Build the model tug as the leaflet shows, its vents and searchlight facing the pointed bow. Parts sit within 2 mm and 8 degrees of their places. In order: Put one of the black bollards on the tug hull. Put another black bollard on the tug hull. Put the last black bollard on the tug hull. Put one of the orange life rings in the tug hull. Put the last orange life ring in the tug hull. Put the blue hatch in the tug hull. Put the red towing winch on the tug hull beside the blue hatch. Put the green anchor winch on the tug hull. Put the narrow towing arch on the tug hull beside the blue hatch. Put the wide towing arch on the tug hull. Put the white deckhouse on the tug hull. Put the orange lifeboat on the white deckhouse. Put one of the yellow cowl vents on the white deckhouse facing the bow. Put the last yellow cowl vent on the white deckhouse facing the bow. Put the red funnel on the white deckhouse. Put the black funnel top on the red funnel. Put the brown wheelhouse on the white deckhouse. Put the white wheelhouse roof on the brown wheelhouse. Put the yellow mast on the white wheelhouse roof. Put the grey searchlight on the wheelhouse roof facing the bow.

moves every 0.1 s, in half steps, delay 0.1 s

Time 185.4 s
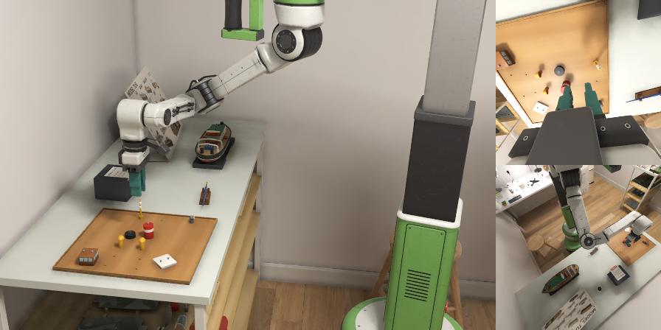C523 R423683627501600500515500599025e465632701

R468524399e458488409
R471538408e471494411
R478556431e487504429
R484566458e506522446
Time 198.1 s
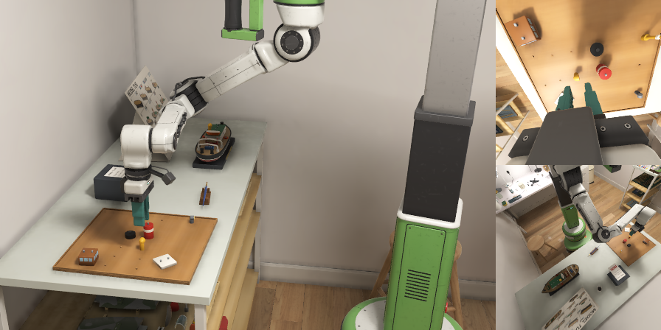C523 R431695603500600500516499599025e458630684

R499542499
R500520503
hold
hold
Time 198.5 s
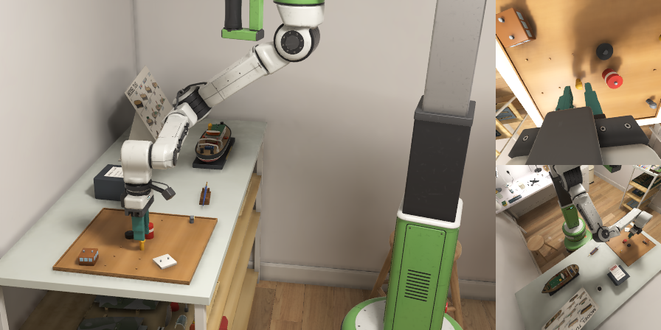C523 R431700603500600500516500599025e460632683

R500500500
hold
hold
R500508500
R500518503
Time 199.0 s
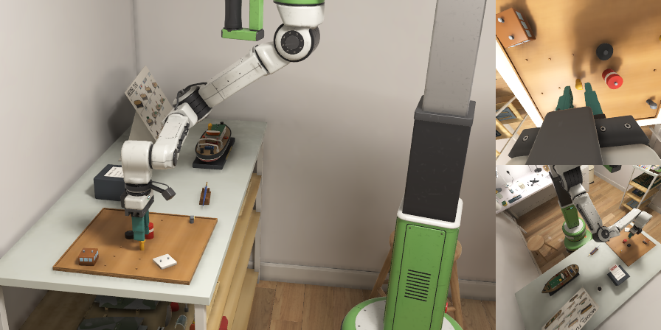C523 R431701603500600500516500599025e460633683

R501522501
R500520500500498500497
R500514500
R500508500500500500500
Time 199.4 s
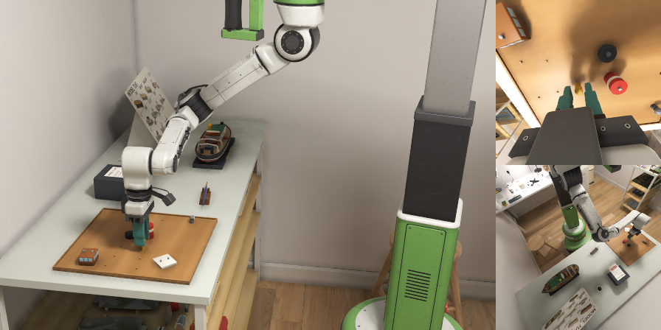C523 R431705603500600500515500599024e461634682

R500504500500500500497
R500502500500500500497
R500500500500500500497
R500500500500500500497
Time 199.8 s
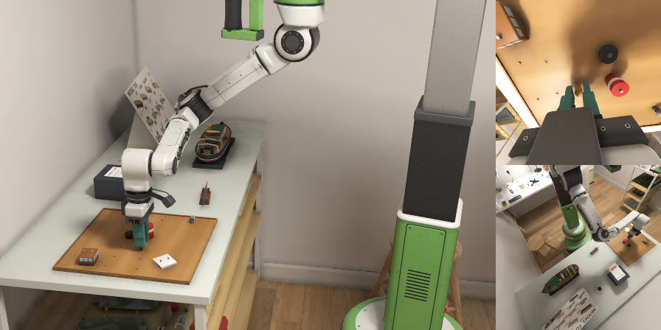C523 R431706603500600500515500599018e461635682

R500498500500500500497
R501498499500500500497
R500500500500500500497
R500500500500500500497
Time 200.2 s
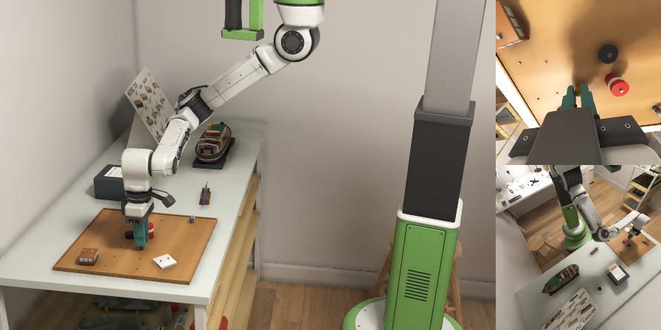C523 R431706603500600500515500599014e461635682

hold
R500500500500500500497
R501496501
R501478501
R501456501
R501430504
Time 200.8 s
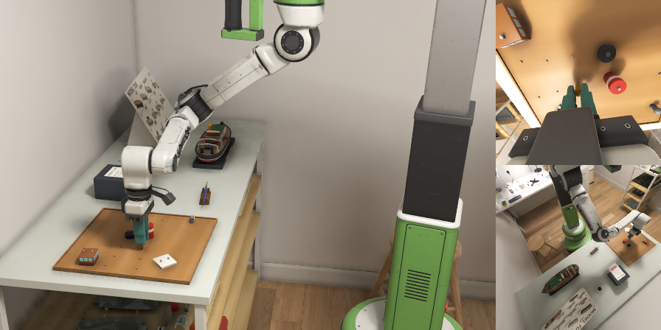C523 R431702603500600500515500599013e461634683

R504408513e482468525
R507398529e484464539
R512402549e493468552
R518422570e508476571
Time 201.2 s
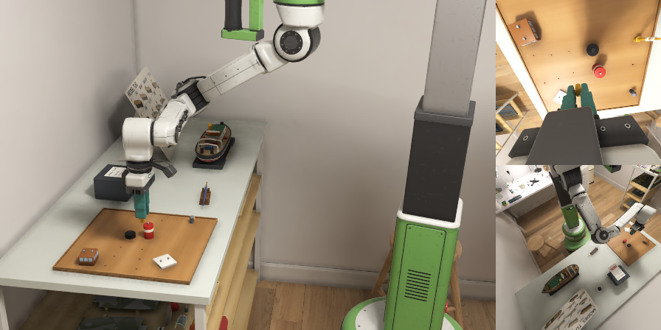C523 R432681609500600500515500599013e458627691

R522444590e518478589
R527470605e523466603
R528488612e535468608
R528498615e554482605
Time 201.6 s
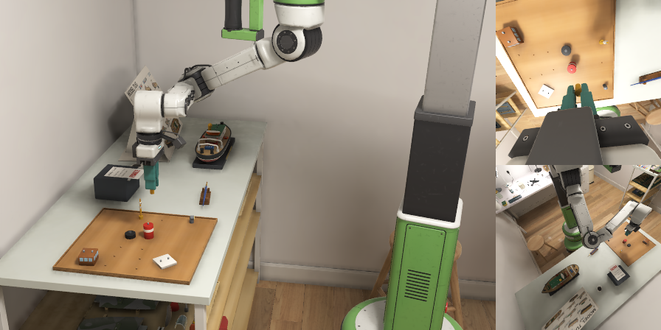C523 R437673630499600500515500599013e463621712

R529500613e567490598
R529500613e574490595
R528502612e579486590
R528502612e583482584
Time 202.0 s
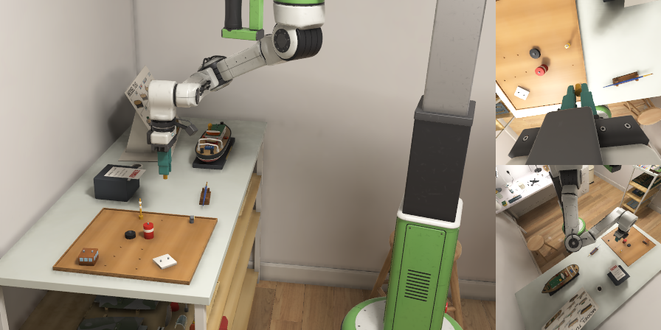C523 R444674654500600500515500599013e479619732

R528500612e589476578
R528498612
R528498612
R528500612500498500500
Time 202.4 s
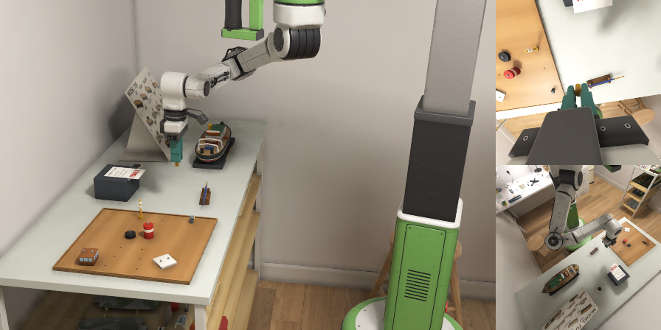C523 R449673678500600500515500599013e500614748

R528500612e598464549
R528500612e600476536
R527498610e599482526
R527498610
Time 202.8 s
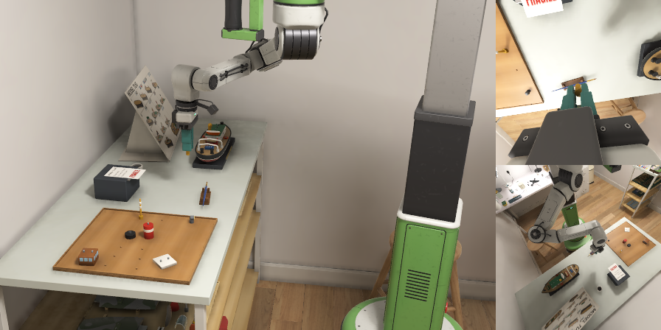C523 R455673702500600499514501599013e522609757

R528500612
R528500612
R527498613
R527498610
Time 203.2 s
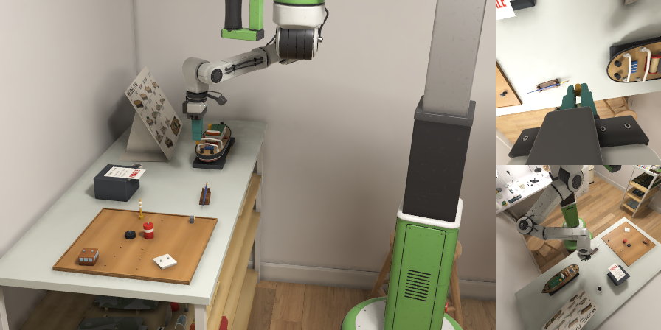C523 R461673726500600499514501599013e540602759

R528500612e554466503
R527500610
R528498612
R528498612501498499500
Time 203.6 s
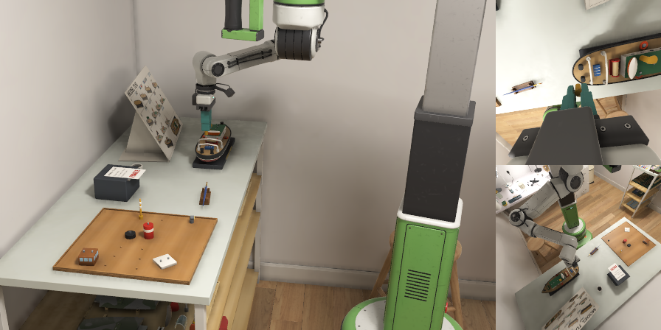C523 R467673750500600499514501599013e551596759

R527500610
R525500609e516482499
R527502605e513486499
R521512586e503494500
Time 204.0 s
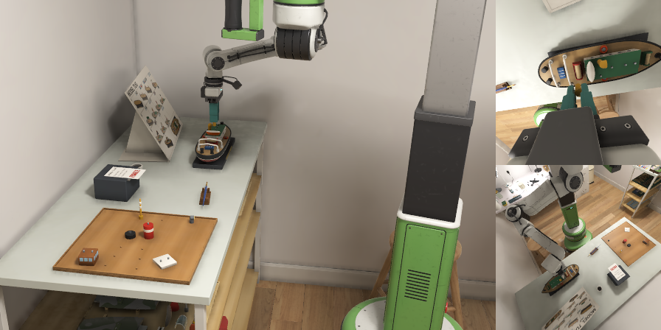C523 R473674774500600500513500599013e555593759

R515526562
R508532533
R504532510
R500520500
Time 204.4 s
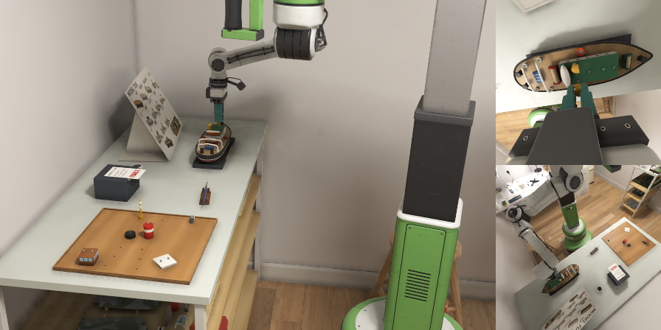C523 R475680783501600500513500599013e554596759

hold
hold
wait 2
R500510500
R500520500
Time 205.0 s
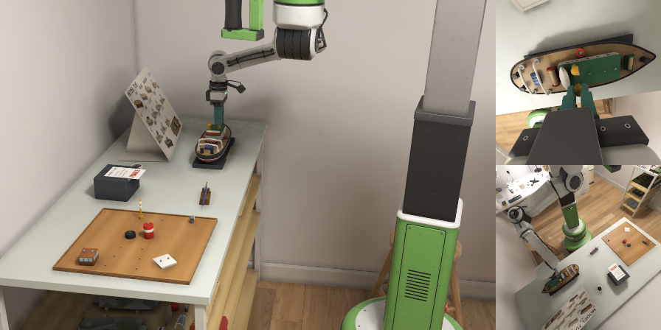C523 R475681782500600500513500599013e553597759

R500520500
R500512500
hold
hold
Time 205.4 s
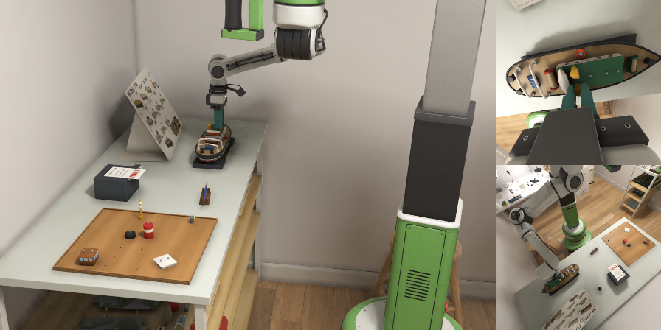C523 R475685782500600500513500599013e553599758

hold
R500502500500500500508
R500504500
R501504499
hold
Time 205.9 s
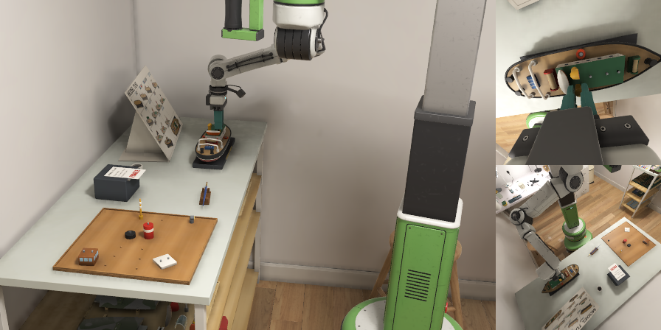C523 R475685782501600500513500599019e553600758

hold
hold
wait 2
R500480500
R500460500
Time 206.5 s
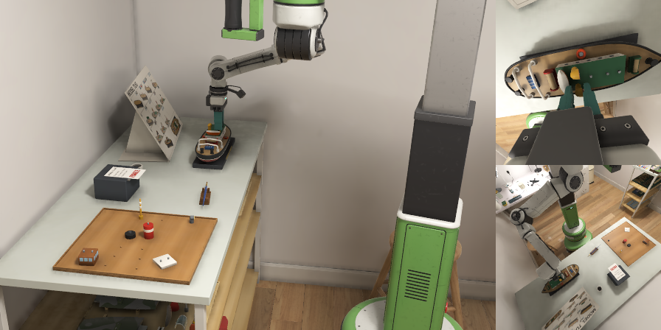C523 R475684782500600500513500599021e553599758

R499454493e507470505
R495460483500502500518e508472503
R489474458e504486502
R482488433500502500500
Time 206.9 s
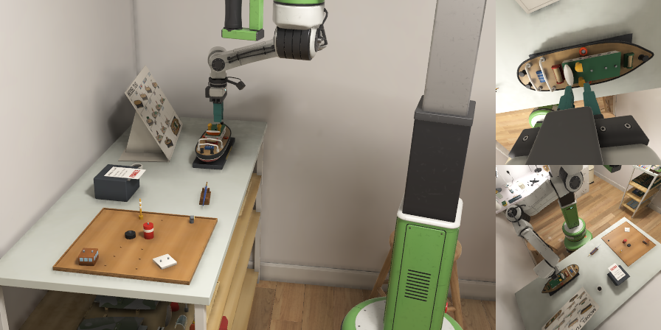C523 R474676778500600500514500599021e555594759

R475496409500504500500
R471498397500506500500e487512501
R472500391500506500500e480514502
R473500390499506501500e473522500
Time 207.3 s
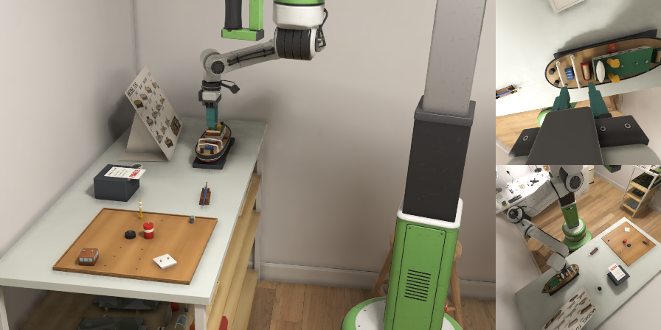C523 R468675757500600501518499598039e552597759

R473500390e465526500
R472500391500504500500e455524500
R470500389500506500500e446526500
R472500391500506500500
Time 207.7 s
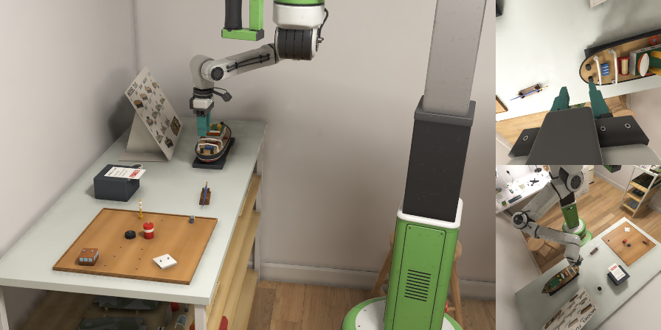C523 R462675733500600501521499598039e543602759

R472500391499506499500
R472500391
R472500391499504501500
R472500391499506501500e417534480
